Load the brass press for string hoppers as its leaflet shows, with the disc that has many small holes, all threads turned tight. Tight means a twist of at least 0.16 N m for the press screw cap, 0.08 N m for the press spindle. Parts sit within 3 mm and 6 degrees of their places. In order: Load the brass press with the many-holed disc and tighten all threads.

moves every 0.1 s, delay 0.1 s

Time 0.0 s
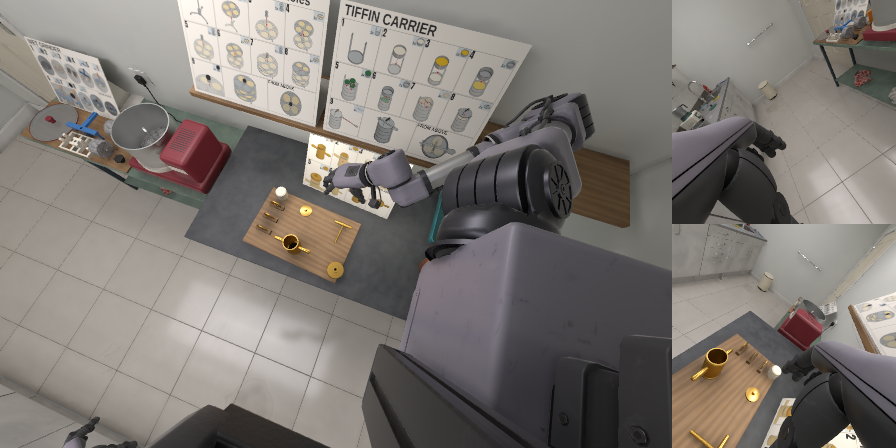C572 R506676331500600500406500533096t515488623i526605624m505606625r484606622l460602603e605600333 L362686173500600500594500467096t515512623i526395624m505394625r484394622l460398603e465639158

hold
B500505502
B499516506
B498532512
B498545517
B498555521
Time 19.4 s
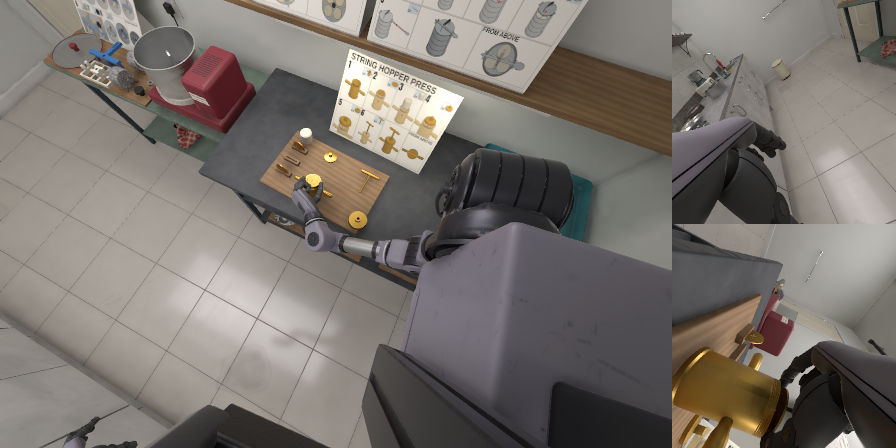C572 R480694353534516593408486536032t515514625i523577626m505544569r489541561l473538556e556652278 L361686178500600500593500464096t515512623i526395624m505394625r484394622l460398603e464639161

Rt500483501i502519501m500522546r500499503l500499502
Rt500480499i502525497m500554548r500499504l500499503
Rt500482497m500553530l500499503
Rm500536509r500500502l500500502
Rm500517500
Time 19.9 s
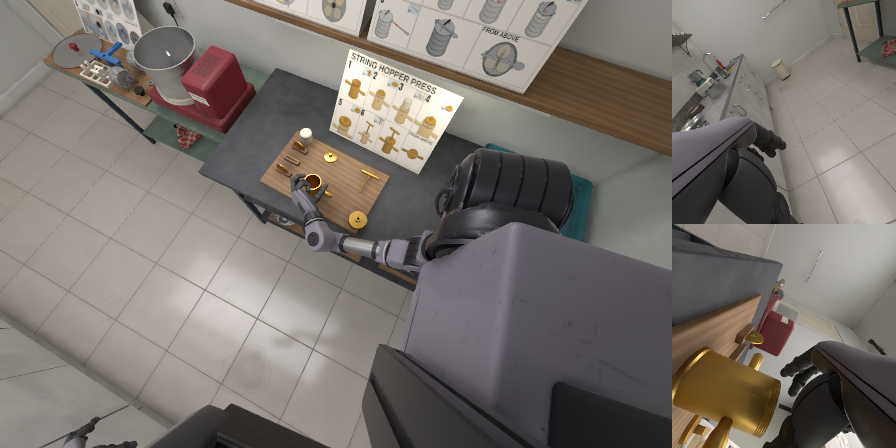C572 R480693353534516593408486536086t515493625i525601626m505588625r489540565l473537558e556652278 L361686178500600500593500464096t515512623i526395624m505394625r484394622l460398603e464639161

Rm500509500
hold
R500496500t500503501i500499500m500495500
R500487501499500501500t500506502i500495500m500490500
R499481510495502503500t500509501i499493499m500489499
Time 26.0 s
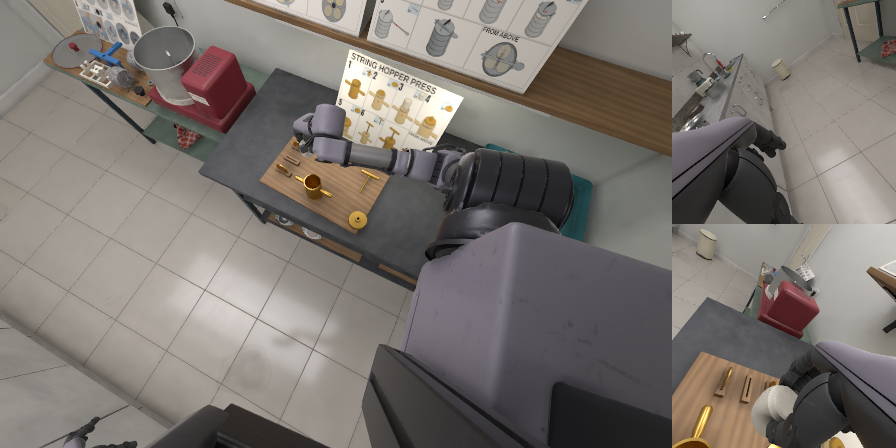C572 R479673373500600501437499578026t514525624i522566625m505567625r489541564l473538558e571634328 L361686178500600500593500464096t515512623i526395624m505394625r484394622l460398603e464639161

R505513468
R502512484
R501507494
R500502499
hold
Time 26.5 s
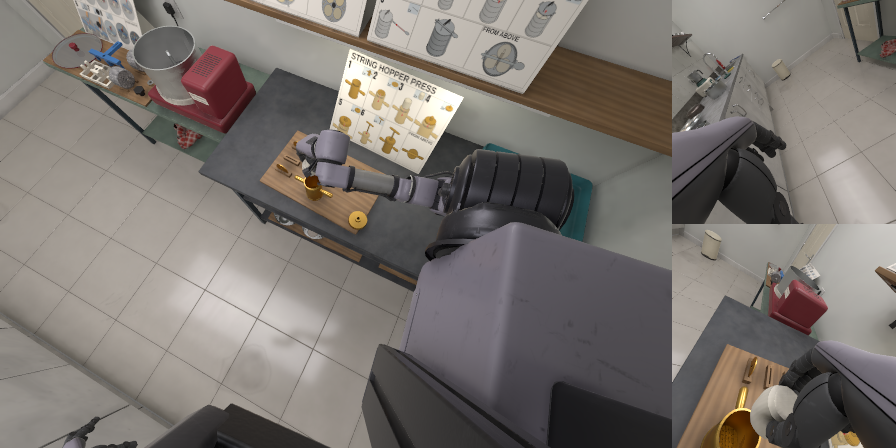C572 R481678361500600501437500578026t514525625i522566625m505567625r489541564l473538558e572642314 L361686177500600500593500464096t515512623i526395624m505394625r484394622l460398603e464639161

hold
hold
R501503495501500501500
R502506490
R503509486501500501500
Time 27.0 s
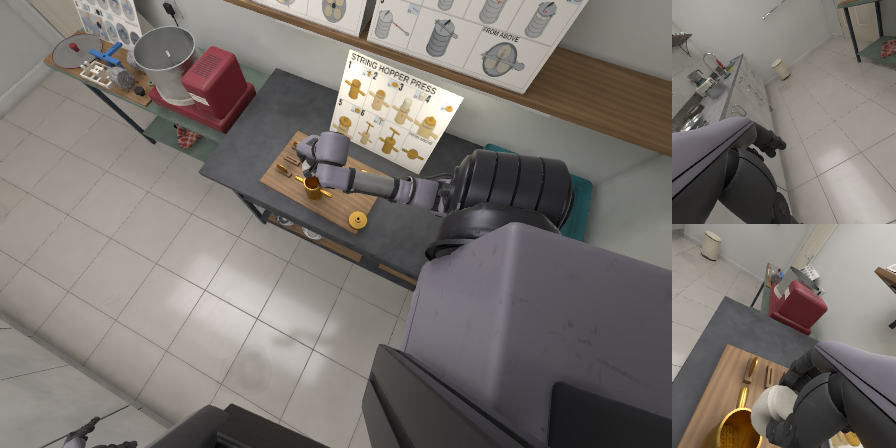C572 R481679359499600501437499578026t514525625i522566625m505567625r489541564l473538558e573643311 L361686177500600500593500464096t515512623i526395624m505394625r484394622l460398603e464639161

R502510488502500501500
R501513493
R500517497
R500518499
R500518500
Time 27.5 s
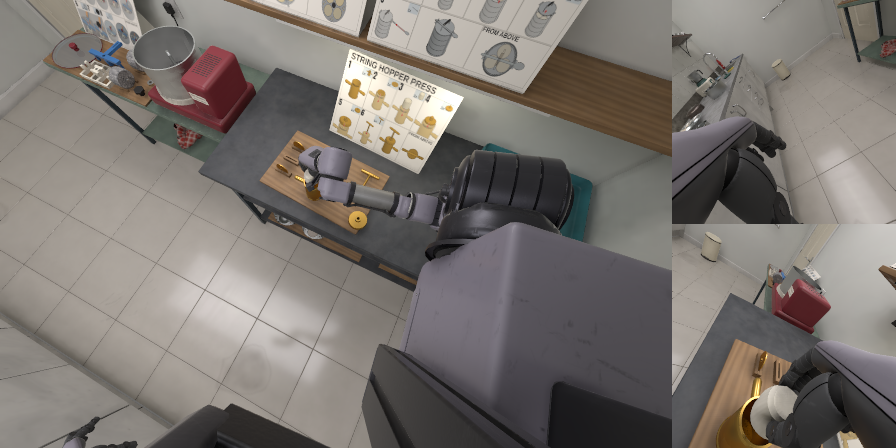C572 R481685355499600503437497578026t514525625i522566625m505567625r489541564l473538558e573645303 L361686178500600500593500464096t515512623i526395624m505394625r484394622l460398603e464639161

R500517500
R500514500
R500508500
hold
hold
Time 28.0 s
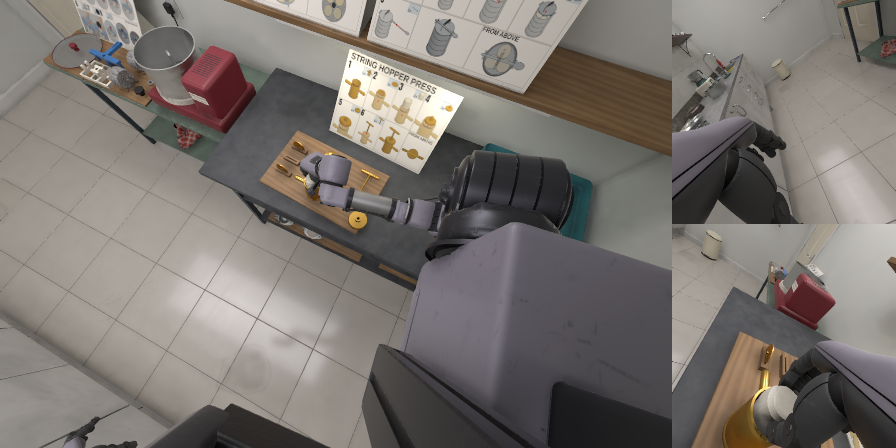C572 R481692355499600503437497577026t514525625i522566625m505567625r489541564l473538558e572647300 L361686177500600500593500464096t515512623i526395624m505394625r484394622l460398603e464639161

hold
R500500500r500499501
Rt501497500i500503501m500503501l500500501
Rt501491500i501510501m500510501
Rt500488500i501515500m500514500r500500501l500500501
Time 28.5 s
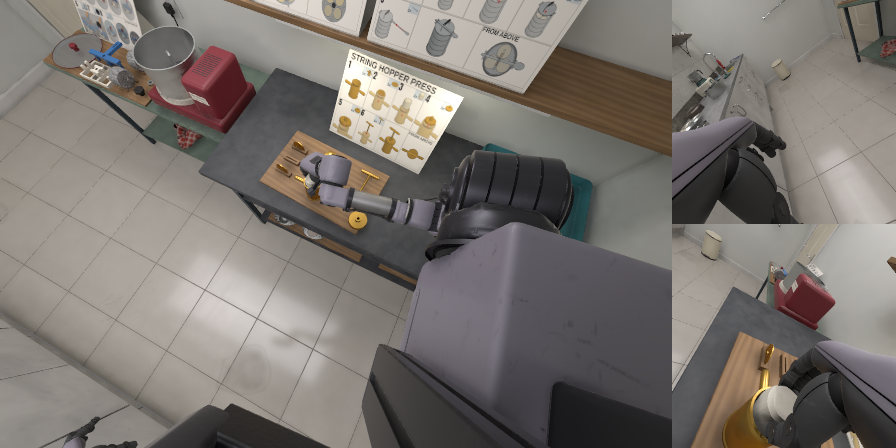C572 R481692355499600503437497577029t515524625i522568626m505568625r489540565l473538559e572647300 L361686178500600500593500464096t515512623i526395624m505394625r484394622l460398603e464639161

Rt500489500i501513500m500512500l500500501
hold
Rt500497500i500502500m500502500
hold
R500499500
